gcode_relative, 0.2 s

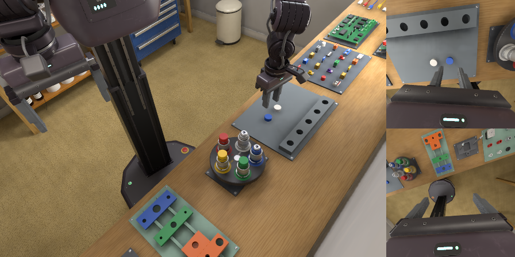R 394 -204 1259, 0 0 -100, 0 -100 0, 110. L 392 325 949, 0 0 -100, 3 -100 0, 36. Base. Camera 813 -184 1581, -58 29 -76, 55 83 -10

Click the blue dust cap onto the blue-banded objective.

T1 G91 G1 X0.4 Y-0.1 Z-0.1
T2 G91 G1 X-1.5 Y3.5 Z-29.0
